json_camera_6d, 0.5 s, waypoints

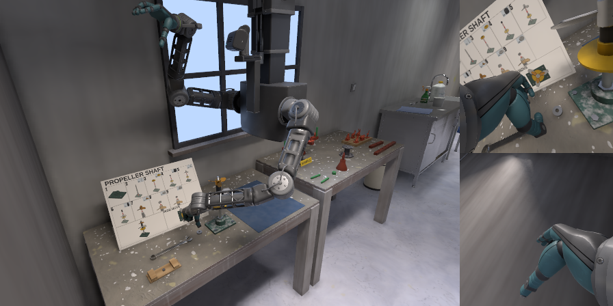R -261 -417 829, -29 82 -48, -36 -56 -74, 96, tips 15 -12 123, 21 106 124, 4 106 125, -13 107 122. L -178 348 1228, 5 89 46, 65 32 -69, 25, tips 16 -19 106, 17 -75 108, 6 -43 74, -10 -40 66. Base. Camera 851, -3 -93 -37
{"right": {"position": [-0.261, -0.417, 0.829], "rotation": [0.887, 0.045, -0.460, -0.358, -0.564, -0.744], "gripper": 0.096, "thumb": [0.015, -0.012, 0.123], "index": [0.021, 0.106, 0.124], "middle": [0.004, 0.106, 0.125], "ring": [-0.013, 0.107, 0.122]}, "left": {"position": [-0.178, 0.348, 1.228], "rotation": [0.759, -0.329, 0.562, 0.649, 0.320, -0.690], "gripper": 0.025, "thumb": [0.016, -0.019, 0.106], "index": [0.017, -0.075, 0.108], "middle": [0.006, -0.043, 0.074], "ring": [-0.010, -0.040, 0.066]}, "base": [0.000, 0.000, 0.000]}

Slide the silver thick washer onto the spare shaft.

{"right": {"position": [-0.261, -0.417, 0.829], "rotation": [0.887, 0.045, -0.460, -0.358, -0.564, -0.745], "gripper": 0.096, "thumb": [0.015, -0.012, 0.123], "index": [0.021, 0.106, 0.124], "middle": [0.004, 0.106, 0.125], "ring": [-0.013, 0.107, 0.122]}, "left": {"position": [-0.178, 0.376, 1.261], "rotation": [0.888, -0.198, 0.416, 0.460, 0.378, -0.803], "gripper": 0.025, "thumb": [0.016, -0.019, 0.107], "index": [0.017, -0.075, 0.108], "middle": [0.006, -0.043, 0.073], "ring": [-0.010, -0.040, 0.066]}, "base": [0.000, 0.000, 0.000]}
